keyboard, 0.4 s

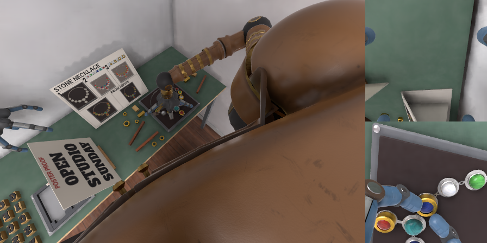R -79 768 406, -1 100 0, -22 0 98, 21, tips 0 -21 163, 146 0 158, 0 20 163, -140 0 163. L -759 643 239, 15 98 14, -99 13 10, 190, tips 0 105 179, 105 0 179, 0 -105 179, -105 0 179. Base. Camera 811, 0 92 40, 100 0 0

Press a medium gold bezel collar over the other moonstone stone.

R> a5 r2 s16 z13 thumb 0 -7 0 middle 0 7 0 ring 2 0 2 L> x1
